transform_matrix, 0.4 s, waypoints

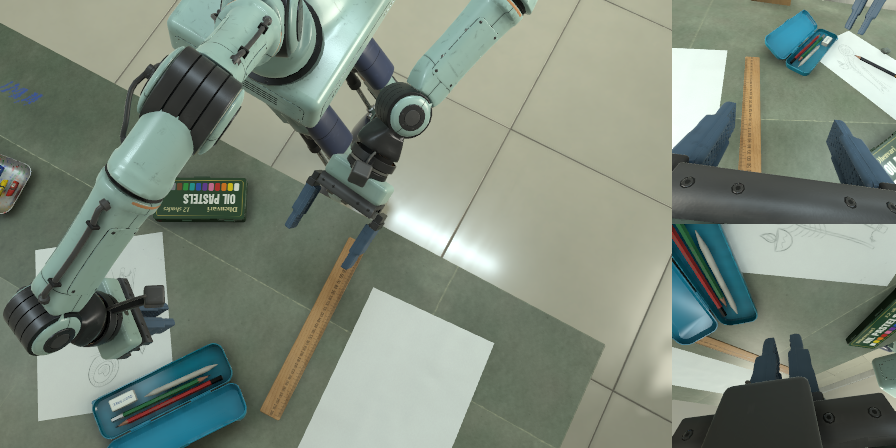R 19 -607 880, 22 32 -92, -83 56 0, 14. L 163 -392 880, -11 -86 -50, -99 14 -2, 94. Camera 330 -640 1864, -16 27 -95, 87 49 0
right matrix: -0.516 -0.828 0.218 0.019 -0.764 0.560 0.321 -0.607 -0.388 -0.001 -0.922 0.880; gripper: 0.014
left matrix: -0.090 -0.990 -0.106 0.163 -0.495 0.136 -0.858 -0.392 0.864 -0.025 -0.502 0.880; gripper: 0.094

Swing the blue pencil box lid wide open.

done
